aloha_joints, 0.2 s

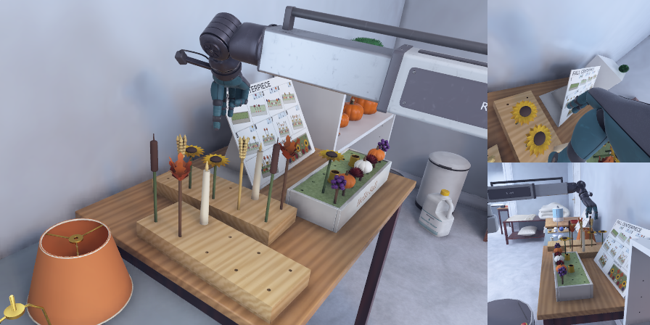R joints 18 93 199 -36 -82 74, 709 -317 264, 0 0 -100, -1 -100 0, 81, tips 15 -1 122, 24 95 122, 7 96 123, -8 32 78, -18 32 71. Torso joints 689. Base. Camera 509 574 579, 14 -89 -42, -98 -19 9
[0.308, 1.622, 0.199, -0.621, -1.434, 1.295, 0.87, 0.015, -0.001, 0.122, 0.024, 0.095, 0.122, 0.007, 0.096, 0.123, -0.008, 0.032, 0.078, -0.018, 0.032, 0.071, 0.689, 0.000, 0.000, 0.000]

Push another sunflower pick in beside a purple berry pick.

[0.301, 1.575, 0.204, -0.624, -1.396, 1.328, 0.87, 0.015, -0.001, 0.122, 0.024, 0.095, 0.122, 0.007, 0.096, 0.123, -0.008, 0.031, 0.077, -0.018, 0.032, 0.071, 0.689, 0.000, 0.000, 0.000]
